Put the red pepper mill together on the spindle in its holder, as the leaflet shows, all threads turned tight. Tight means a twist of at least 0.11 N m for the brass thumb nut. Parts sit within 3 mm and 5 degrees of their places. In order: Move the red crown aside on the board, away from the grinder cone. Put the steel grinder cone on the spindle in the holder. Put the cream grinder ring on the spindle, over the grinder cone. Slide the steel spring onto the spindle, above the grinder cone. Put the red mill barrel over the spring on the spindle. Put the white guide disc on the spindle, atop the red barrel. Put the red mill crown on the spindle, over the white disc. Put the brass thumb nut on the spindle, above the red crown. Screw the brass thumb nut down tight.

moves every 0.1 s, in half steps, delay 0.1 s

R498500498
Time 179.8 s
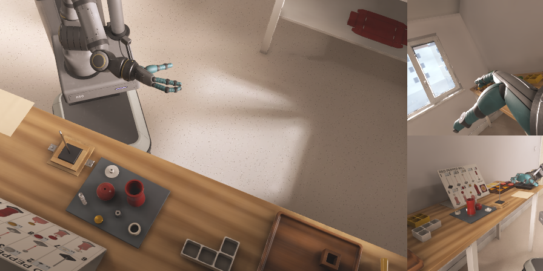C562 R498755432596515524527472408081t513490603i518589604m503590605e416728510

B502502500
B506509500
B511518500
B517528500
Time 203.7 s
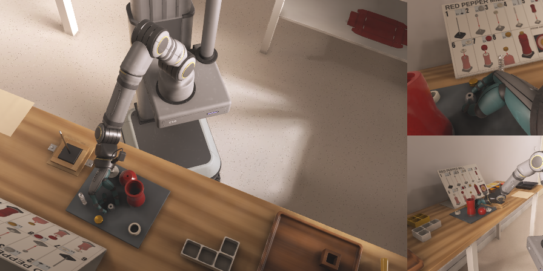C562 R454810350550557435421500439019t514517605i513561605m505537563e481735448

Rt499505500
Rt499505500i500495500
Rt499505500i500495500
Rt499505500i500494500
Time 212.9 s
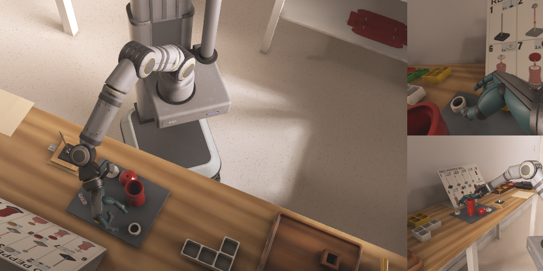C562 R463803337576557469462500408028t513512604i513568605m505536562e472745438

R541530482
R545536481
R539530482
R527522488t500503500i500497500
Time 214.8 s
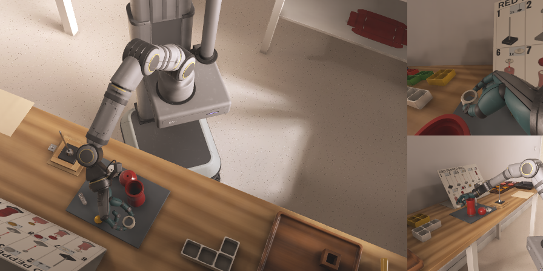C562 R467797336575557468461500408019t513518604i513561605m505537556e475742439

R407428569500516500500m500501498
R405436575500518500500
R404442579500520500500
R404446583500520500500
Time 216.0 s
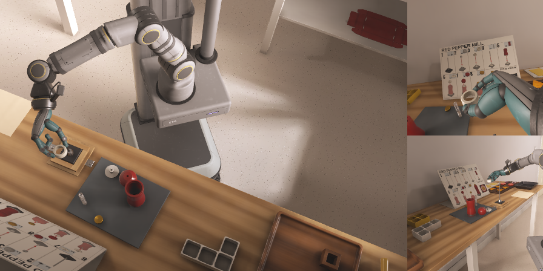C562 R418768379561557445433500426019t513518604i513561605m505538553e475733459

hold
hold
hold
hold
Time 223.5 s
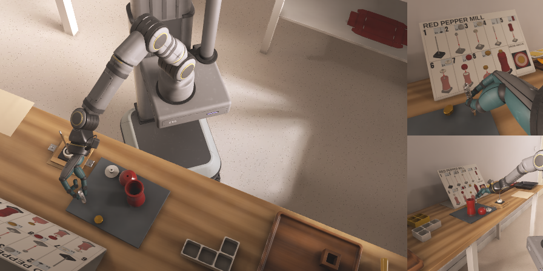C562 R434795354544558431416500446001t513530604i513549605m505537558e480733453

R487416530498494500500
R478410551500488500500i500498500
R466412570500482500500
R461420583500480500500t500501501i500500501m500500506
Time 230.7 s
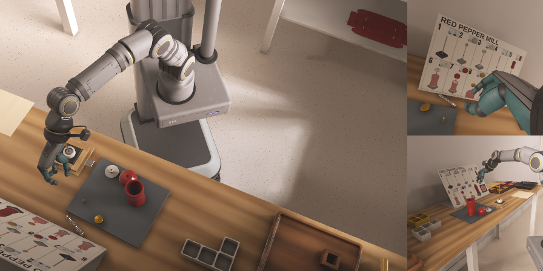C562 R425773355523594473428497430013t512522604i513557605m506537562e482735447

R515570444531504538500
R514572446531504538500t500501500
R512574447533502536500
R511576449533502536500
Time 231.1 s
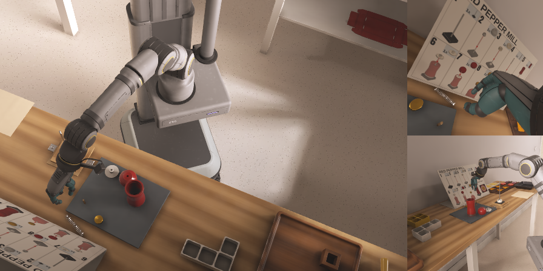C562 R427785346501600492428495431013t512522604i513557605m506537562e486740436

R510576453533502536500
R511572459529502533500
R509562469524502528500
R506538481515502518500
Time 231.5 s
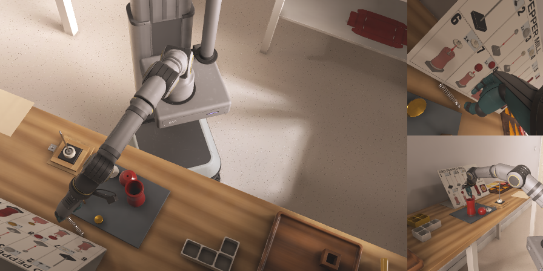C562 R428798338481597511428494431012t513523604i513557605m506537562e489751423

R502518492
hold
hold
hold
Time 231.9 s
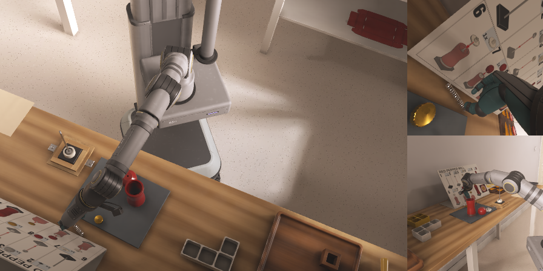C562 R428803336473595518428493431012t513523604i513557605m506537562e491756419

R502510500t500500501
R502522500
R502532498
R500534498
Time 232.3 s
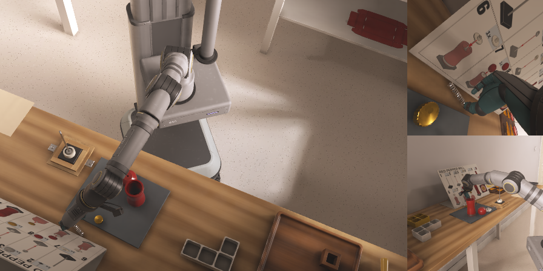C562 R428806336473595518428493431012t513523605i513557605m506537562e491757419

R500530500
R500524500
R500514500
hold
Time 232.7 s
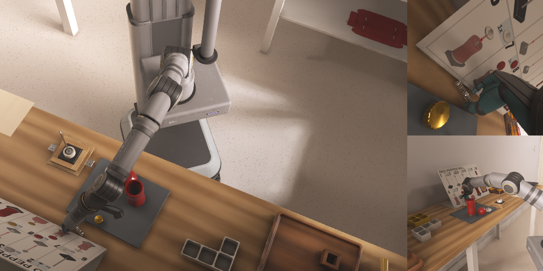C562 R428811336473595518428493431012t513523605i513557605m506537562e492758418

hold
Rt500503500i499499501
Rt500506500i499497501
Ri500495500
Rt501506500i501492500
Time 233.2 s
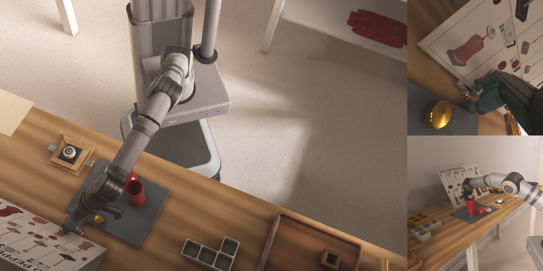C562 R428811336474595518428493431010t512525605i512557606m506537562e492758418

Rt501506500i501493500
Rt501506500i501494500
Rt501502499
Rt501506497i501493497m500500499
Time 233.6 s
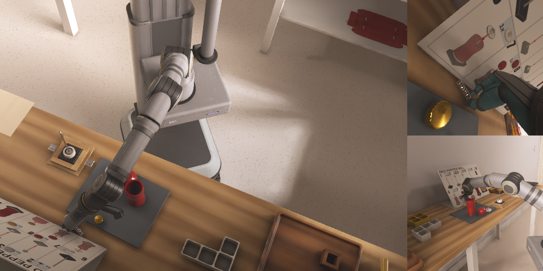C562 R428811336474595518428493431001t512530605i513550607m506537562e492758418

Ri501492497m500500497
Rt501507498i501492497
Rt501505499i501494498m500500497
Rm500500497
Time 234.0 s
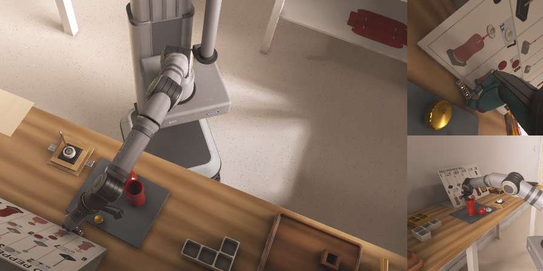C562 R428811336474595518428493431001t512530604i513549606m506537560e492758418

hold
hold
R500494500
R502486500
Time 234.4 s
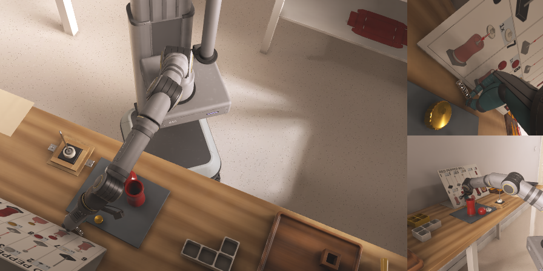C562 R428811336473595518428493431001t512529605i513549606m506537557e492758418

R502476502
R503470505
R503466505
R503468505i500499500
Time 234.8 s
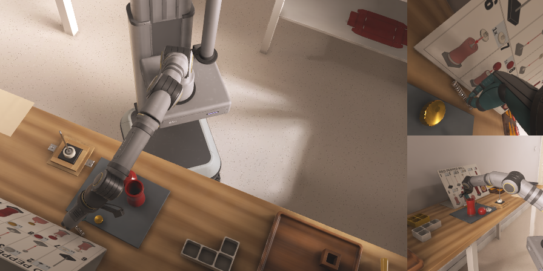C562 R429807337474595518428493431000t513533604i514544604m506537557e492757419

R501478504t500499501i500502501m500500505
Rt500502501i500499501
R500496500t500503501i500498501
Rt500501500i500498500
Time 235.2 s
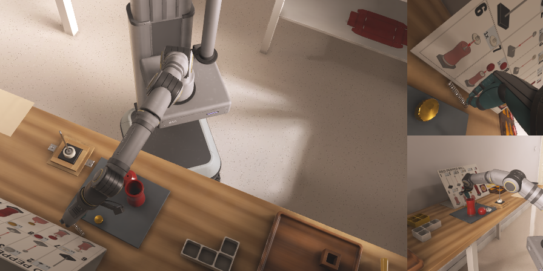C562 R429804337474595518428493431000t513533605i514545606m506537561e492755420

Rt500507498i501494498m500500499
Rt500508497i501493497m500500497
Rt500506498i501495498
Rm500500497
R500500500498500498500i501496499
R498504500497498493500t500500499i500499500m500500501
R496510501495498487500t500494500i499506500m500500503
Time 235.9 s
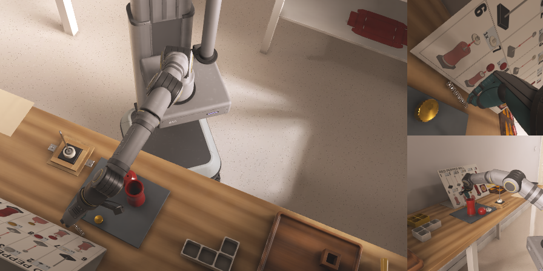C562 R429804337474595517428493431000t513535604i514544606m506537558e492755420

R494514501492496482500t500490500i499510500m500500504
R492516500490496479500t500492500i499508500
R492516498492496480500
R494514499494498482500
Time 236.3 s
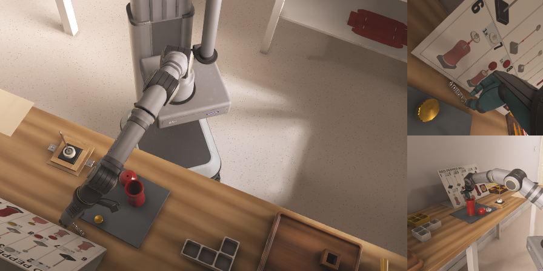C562 R428806337482598513429496430004t513527604i513552606m506537562e489754421

hold
hold
R500500500
hold
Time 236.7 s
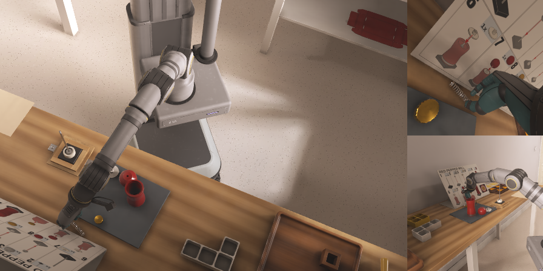C562 R428808337490599510429500429007t513526604i513553606m506537562e486754422

hold
R500506500
R500514500500498500500
R500520500
R500520500
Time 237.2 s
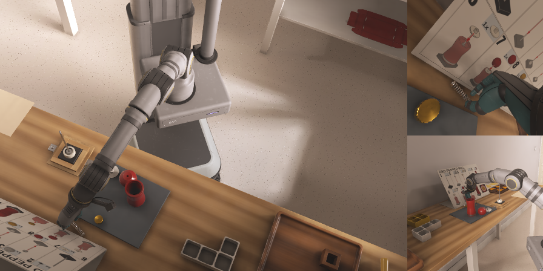C562 R428809337490599510430500429007t513526604i513553606m506537562e486754422

R500514500498500500500
hold
hold
Rt500502500i500497500
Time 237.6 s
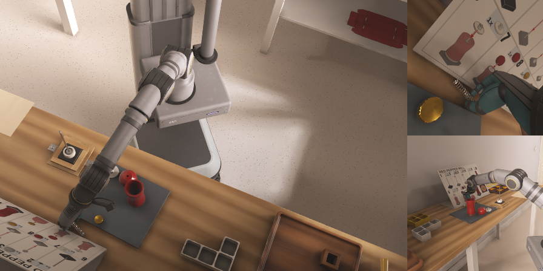C562 R428811337490599509430499429006t513526604i513552606m506537562e486754422

Rt500505500i501495500
Ri501494500
Rt500504500i501493499
Rt500501500i500496499
Rt501504499i501494498m500500499
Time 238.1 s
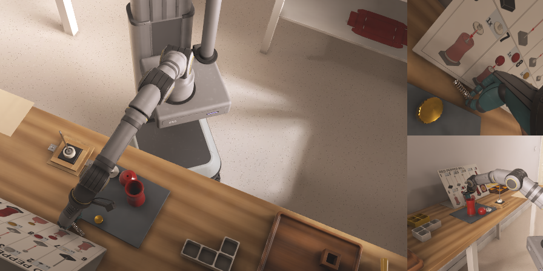C562 R428811337490599509430499429002t513529605i513549606m506537562e486754422

Rm500500497
Rt500506498i501494498
Rt500505499m500500497
hold
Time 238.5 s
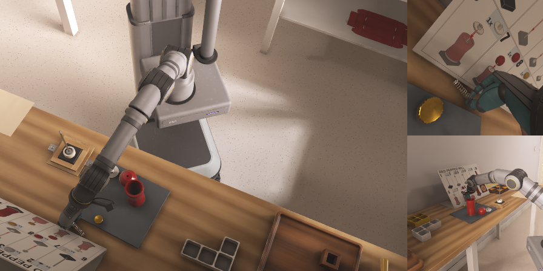C562 R428811337490599509430499429001t513529605i513549606m506537560e486754422

hold
R500496500
R500488500
R502478502
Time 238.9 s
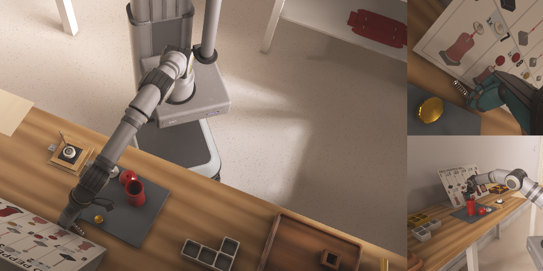C562 R428811337490599509430499429001t512529605i513549606m506537558e486754422

R501470504
R503468507
R503468507
R503476505
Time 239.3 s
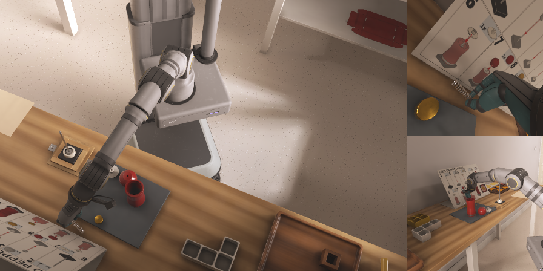C562 R428807337490599509430500429002t512529605i513549606m506537558e486753422

hold
hold
hold
R500486510495500497500
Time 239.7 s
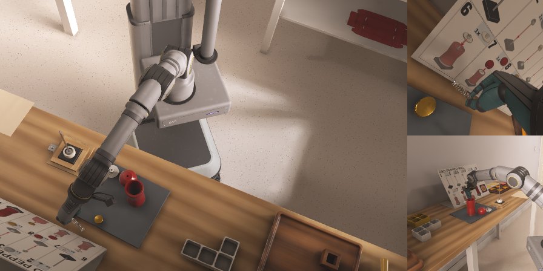C562 R428804338490599509430500429002t512529605i513549606m506537558e486752423

R497472522490502492500
R492458535479504483500
R488452543472506477500
R488450546467506474500
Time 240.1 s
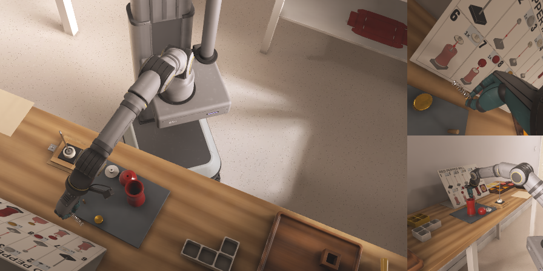C562 R427799343498600499429498430002t512529605i513549606m506537558e486745430

R488452546465506472500
R486454546463504471500
R486454546463504471500t501506498i501495499m500500499
R485454548463506473500
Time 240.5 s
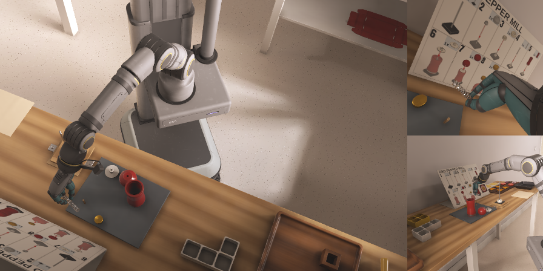C562 R426791349512597480426496433002t512529605i513549606m506537558e484739439

R485456548465506472500
R485458548465506472500
R485458548465506472500
R485460550463506471500
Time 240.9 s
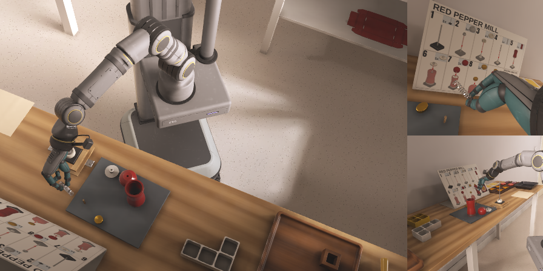C562 R424784357527588460423494436001t513529604i513549606m506537557e482734450

R485460550463506473500
R485462550463506473500
R485464550463506471500
R484466552463504471500
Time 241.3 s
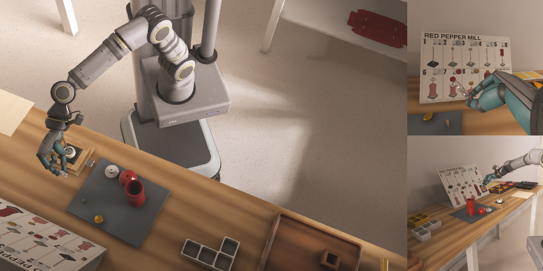C562 R422776365538572441420493441001t513529604i513549606m506537557e482731458

R482468551463504471500
R482468553465506472500
R482470553465506472500
R484472554463506471500
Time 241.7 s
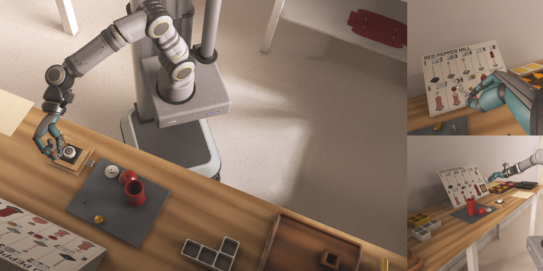C562 R419769375547547425416495445001t513529604i513549606m506537557e483730464

R484474554463506473500
R484478554463506473500
R483480556465506474500
R484484554467504474500
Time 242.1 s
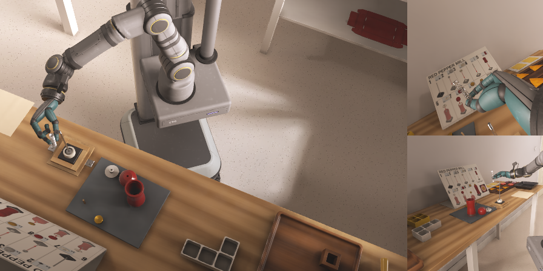C562 R416765383549525416414497449001t513529604i513549606m506537557e482729465

R487488548470504477500
R491494533479502485500
hold
R499500504497500497500
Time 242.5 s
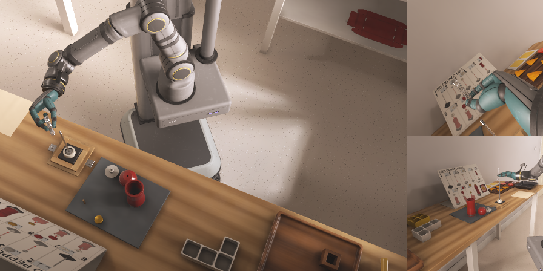C562 R414762391549505413413499451001t513529604i513549606m506537557e481730467

hold
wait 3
R503500497
R503500495
hold
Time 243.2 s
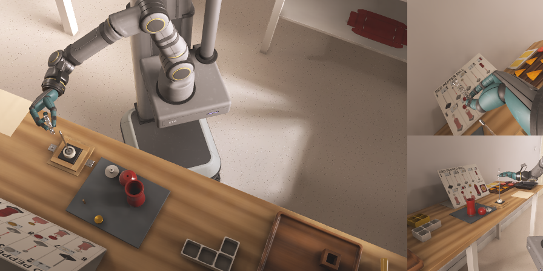C562 R414762391549504413413500451001t513529604i513549606m506537557e481730467

hold
hold
R505500503504500501500
R510500508510500502500
R517500514514500501500
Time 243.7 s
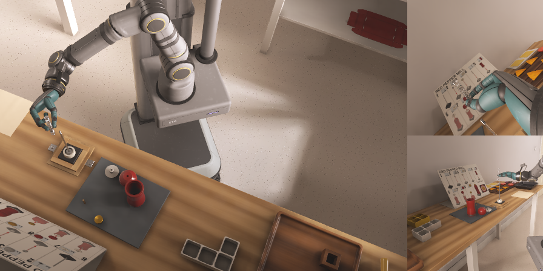C562 R414762391549504413413500451001t513529604i513549606m506537557e481730467

R521502515518500502500
R516508510
R509518504
R502532500
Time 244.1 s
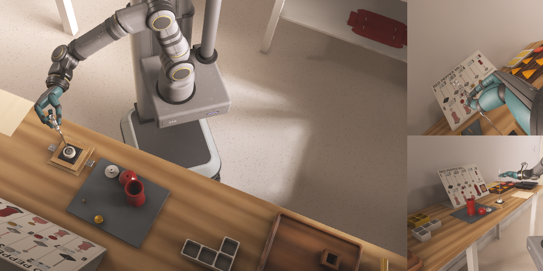C562 R417763393549512414413503451001t513529604i513549606m506537557e486728468

R500544500
R500566498
R500588498
R500604498
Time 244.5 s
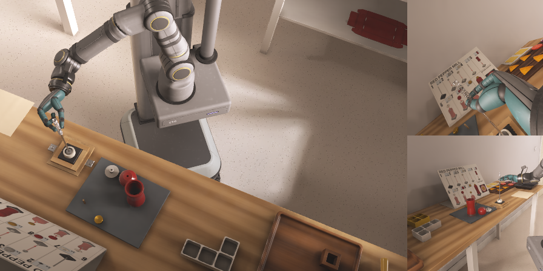C562 R418770394549513414413503451001t513529604i513549606m506537557e483729468

R500610498
R500604498
R500592498e445528490
R500566500
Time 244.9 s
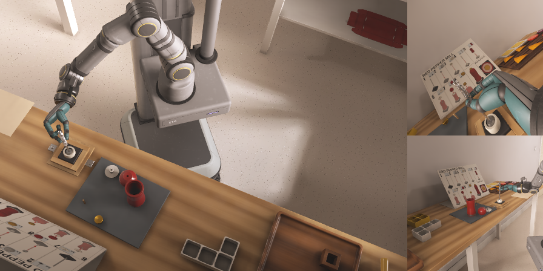C562 R417790393549513414413503451001t513529604i513549606m506537557e471734463

R500542500t501504499i500496499
R500522500t500501500i500498500
Rt500499500i500501500
R502504498t500499500
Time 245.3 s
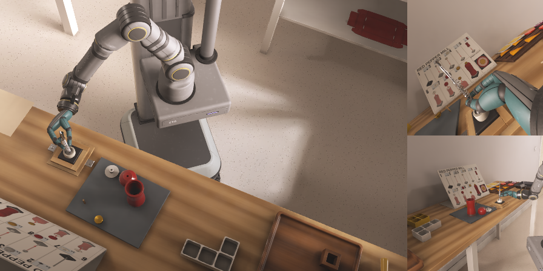C562 R417798394549513414413503451002t513529605i513550606m506537557e468736463

Rt500498500i500502500
Rt500498500i500503500
Rt500495500i500507500m500500501
Rt500494500i499507499m500499503
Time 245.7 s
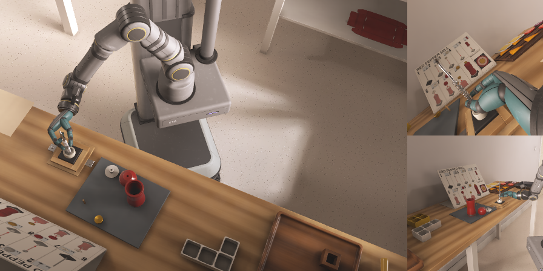C562 R418798394549513414413503451005t513527605i513552606m506537557e468736463

Rt500496500i499504499
Rm500499503
R498496500
R497484505
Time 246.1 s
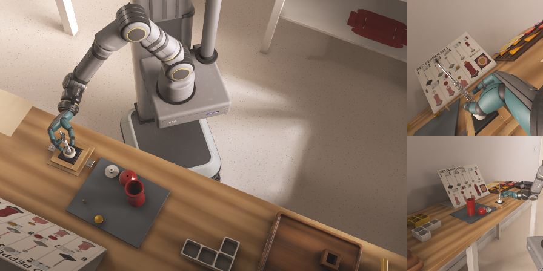C562 R418798394549513414413503451012t513522605i512557605m506536561e468736463

R491466514503496503500t500497500i500503500m499501501
R485436523508490508500t500491500i500508500
R482408525513482513500t500486500i500513500
R492386510516476518500t500483500i500516500
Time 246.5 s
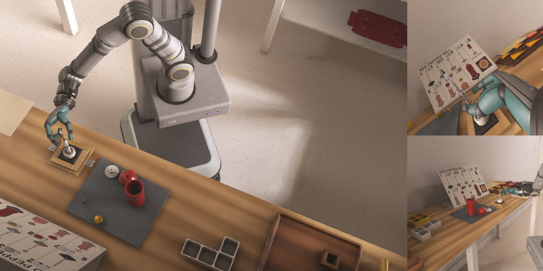C562 R416791396551517416414503448020t512517605i513563605m505537562e470735464

R507378485518472520500t500482500i500517500
R530388458518472520500t500482499i500517499
R551410436518472520500t500486498i500513498
R573444422518472520500
